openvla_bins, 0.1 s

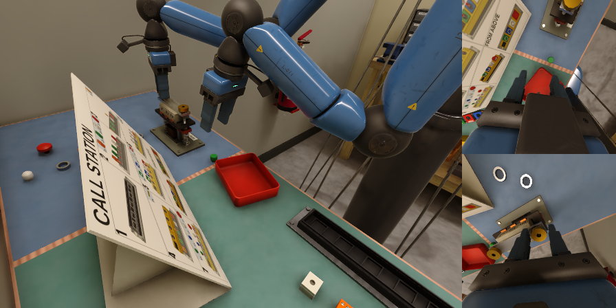R -209 -192 740, -5 80 60, -39 -57 72, 39. L -38 -78 573, -26 72 65, 63 -38 68, 50. Base. Camera 440, 5 -80 -60

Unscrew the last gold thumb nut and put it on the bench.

128 128 128 128 128 128 0 128 128 128 128 128 128 135 128 128 128
